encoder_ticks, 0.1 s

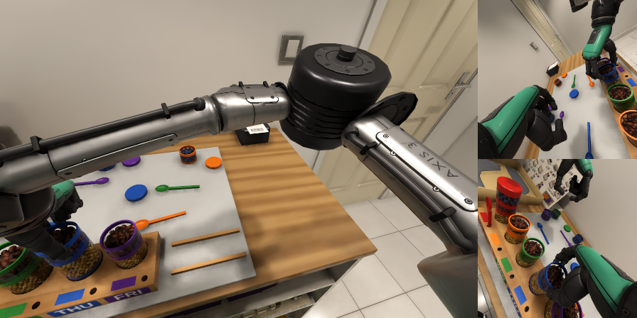R joints 111 -3 -93 101 65 -74 81, 368 217 136, 0 2 -100, 86 50 1, 49, tips 14 15 124, 25 78 125, 7 79 125, -10 42 56, -22 42 51. L joints 66 73 -35 78 123 -90 -61, 493 389 210, 8 -23 -97, -35 90 -24, 10, tips 18 -29 106, 18 -65 108, 6 -43 74, -10 -40 66, -21 -39 60. Torso joints 236. Base. Head -14 31. Camera 146 -22 439, 75 -21 -62, -24 -97 3
3317,2015,985,3202,2791,1211,2971,49,14,15,124,25,78,125,7,79,125,-10,42,56,-22,42,51,2800,2880,1647,2941,3446,1029,1353,10,18,-29,106,18,-65,108,6,-43,74,-10,-40,66,-21,-39,60,236,0,0,2048,1886,2402

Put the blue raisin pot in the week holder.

3296,2015,991,3205,2772,1199,2968,33,20,67,102,21,51,118,6,51,115,-11,43,56,-22,42,51,2801,2881,1647,2942,3446,1029,1354,10,18,-29,106,18,-65,108,6,-43,74,-10,-40,66,-21,-39,60,235,0,0,2048,1887,2403
